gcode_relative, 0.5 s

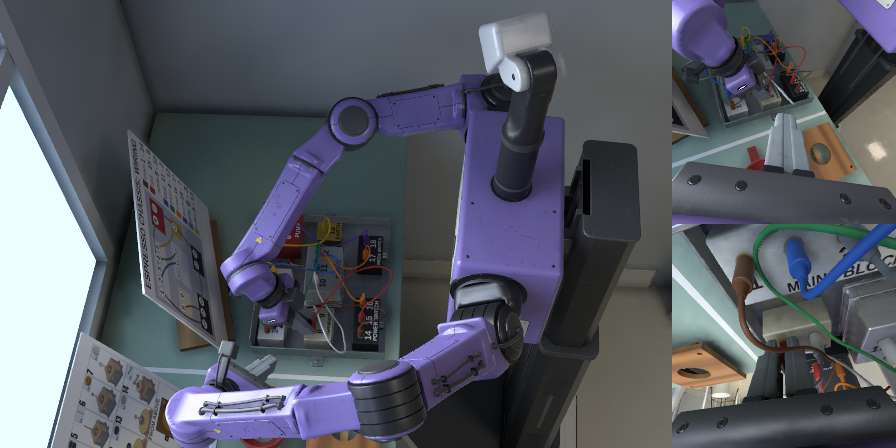R 399 119 69, -49 0 -87, 0 -100 0, 10. L 426 291 238, -35 -74 -57, -91 42 0, 0. Base. Camera 164 906 1624, 11 -55 -83, -99 -15 -3

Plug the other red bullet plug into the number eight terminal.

T1 G91 G1 X0.0 Y0.0 Z-3.8 A0.0 B0.0 C0.0 S0.4
T2 G91 G1 X0.0 Y0.0 Z0.0 A0.0 B0.0 C0.0 S0.5
